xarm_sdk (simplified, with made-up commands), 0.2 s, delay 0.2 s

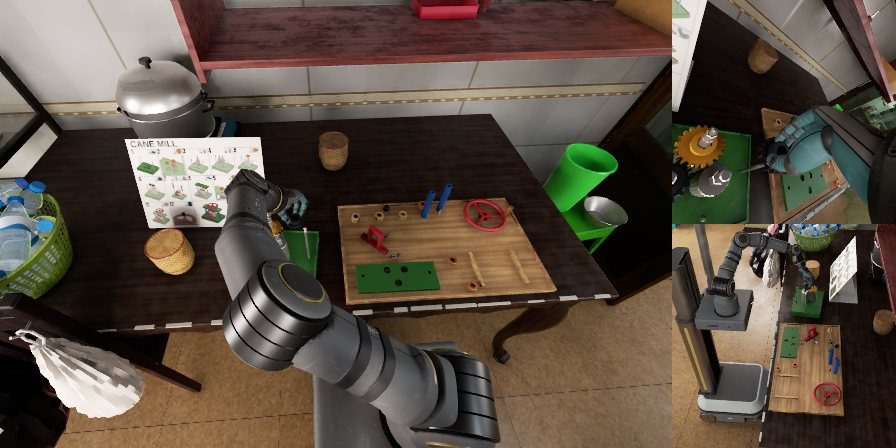R 503 232 959, 0 -1 -100, 74 -67 1, 19, tips 13 23 104, 17 52 104, 3 57 105. Base. Camera 14 155 1543, 61 -4 -79, -7 -100 0
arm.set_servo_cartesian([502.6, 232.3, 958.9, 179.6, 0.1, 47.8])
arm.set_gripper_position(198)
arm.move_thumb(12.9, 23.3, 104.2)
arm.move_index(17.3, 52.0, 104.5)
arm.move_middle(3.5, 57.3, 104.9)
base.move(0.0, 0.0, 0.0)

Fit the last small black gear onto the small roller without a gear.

arm.set_servo_cartesian([483.8, 282.3, 938.9, 179.9, -0.2, 45.4])
arm.set_gripper_position(40)
arm.move_thumb(14.9, 42.5, 98.0)
arm.move_index(16.8, 41.7, 100.6)
arm.move_middle(4.0, 49.8, 102.0)
base.move(0.1, 0.1, 0.0)
